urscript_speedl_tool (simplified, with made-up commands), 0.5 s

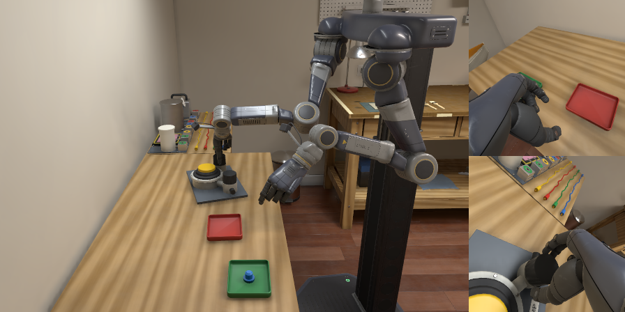R -80 613 1449, 0 100 0, -8 0 100, 57, tips 15 9 125, 23 82 126, 6 79 125, -10 41 66, -21 39 60. L 82 548 985, -37 88 28, 61 0 80, 29, tips 15 -16 125, 15 -77 125, 6 -43 75, -10 -40 66, -21 -39 59. Base. Camera 692, -1 39 92, 100 3 0

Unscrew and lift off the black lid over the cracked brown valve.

right: speedl(in_tool([0.001, 0.001, 0.007, 0.00, 0.00, 0.00]), a=5)
right: rq_move(171)
right: set_thumb([0.000, 0.016, 0.000])
right: set_index([0.000, -0.015, 0.000])
right: set_middle([0.000, -0.001, 0.000])
right: set_ring([0.000, 0.000, 0.000])
right: set_little([0.000, 0.000, 0.000])
left: speedl(in_tool([0.000, 0.000, 0.000, 0.00, 0.00, 0.00]), a=5)
left: rq_move(179)
left: set_thumb([0.000, 0.000, 0.000])
left: set_index([0.000, 0.000, 0.000])
left: set_middle([0.000, 0.000, 0.000])
left: set_ring([0.000, 0.000, 0.000])
left: set_little([0.000, 0.000, 0.000])
set_base([0.000, 0.000, 0.000])
